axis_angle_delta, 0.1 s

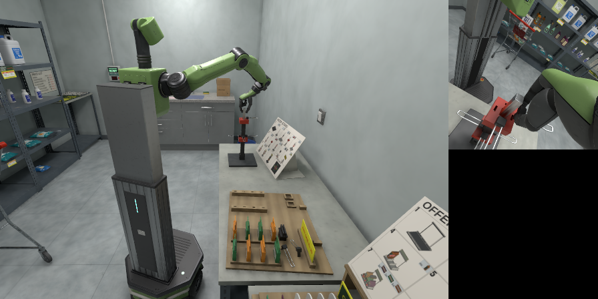R 463 -409 1204, -3 4 -100, -31 95 5, 5, tips 15 32 124, 16 60 125, 7 45 62, -10 43 56. Base. Camera -930 -736 1579, 86 29 -42, 32 -95 1

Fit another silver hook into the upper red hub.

position: 0.0 0.1 -0.4; rotation: -0.90 -0.40 0.15 0.1; gripper: 0.0; thumb: 0.1 1.4 -0.4; index: 0.2 -1.4 -0.5; middle: 0.0 0.0 0.0; ring: 0.0 0.0 0.0
base: 0.0 0.0 0.0
